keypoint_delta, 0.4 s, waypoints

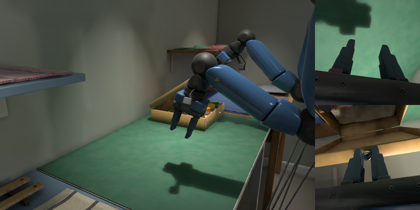R 255 175 1192, -60 71 36, -52 0 -85, 18. L 75 297 744, -27 95 16, -81 -31 49, 46. Base. Camera 426, 0 27 96, 100 1 0

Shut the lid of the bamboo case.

R517530488499500496503500504 L500500500 B500500500
